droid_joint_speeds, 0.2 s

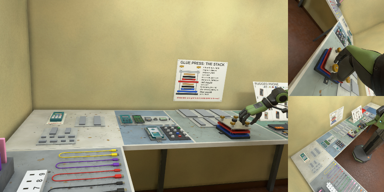R joints -39 19 126 -44 -14, 294 -251 87, 18 -37 -91, 91 41 1, 36, tips 15 21 124, 21 72 125, 4 72 125, -12 73 122. Torso joints 825. Base. Camera 533 1052 478, 28 -93 -23, -95 -30 7

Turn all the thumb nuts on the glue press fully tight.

[0.00, 0.00, 0.00, 0.00, 0.00, 0.64, -0.002, 0.011, 0.001, 0.000, -0.013, 0.000, 0.000, -0.010, 0.000, 0.000, -0.013, 0.000, 0.000, 0.000, 0.000, 0.00]
